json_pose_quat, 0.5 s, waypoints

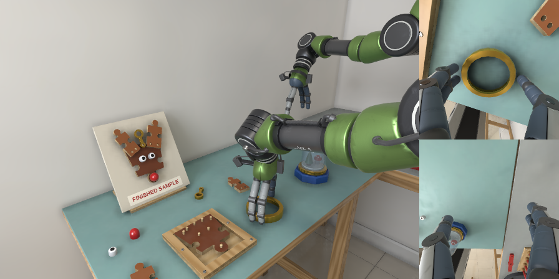R 616 -222 164, 0 0 -100, 26 -97 0, 126, tips 0 -75 146, 12 74 147, -12 74 147. L 367 153 22, -1 0 -100, 50 -86 0, 102, tips 0 60 145, 12 -60 147, -12 -59 147. Base. Camera -72 564 439, 81 -46 -36, -51 -86 -4
{"right": {"position": [0.616, -0.222, 0.164], "rotation": [0.001, -0.991, -0.131, -0.001], "gripper": 0.126, "thumb": [0.000, -0.075, 0.146], "index": [0.012, 0.074, 0.147], "middle": [-0.012, 0.074, 0.147]}, "left": {"position": [0.367, 0.153, 0.022], "rotation": [0.000, 0.965, 0.260, -0.003], "gripper": 0.102, "thumb": [0.000, 0.060, 0.145], "index": [0.012, -0.060, 0.147], "middle": [-0.012, -0.059, 0.147]}, "base": [0.000, 0.000, 0.000]}

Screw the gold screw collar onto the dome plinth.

{"right": {"rotation": [0.001, -0.991, -0.131, 0.000]}, "left": {"position": [0.366, 0.153, 0.020], "rotation": [0.000, 0.963, 0.269, -0.003], "gripper": 0.093, "thumb": [0.000, 0.055, 0.146], "index": [0.012, -0.056, 0.147], "middle": [-0.012, -0.055, 0.147]}}
